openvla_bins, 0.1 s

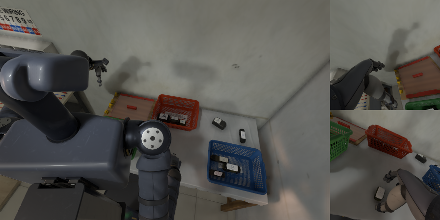R 18 338 969, -26 50 83, 38 -74 56, 71, tips 15 4 125, 24 89 126, 7 89 126, -10 40 66, -21 39 59. L -363 -190 897, -2 60 80, 1 80 -60, 96, tips 15 12 123, 21 -106 124, 4 -106 125, -13 -107 122, -28 -104 102. Base. Camera 1780, 2 -60 -80

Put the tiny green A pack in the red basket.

127 131 133 128 128 128 181 128 128 128 128 128 128 128 128 127 128 128 128 128 128 128 128 128 128 128 128 128 255 128 128 128 128 128 128 128 128 128 128 128 128 128 128 128 128 128 128
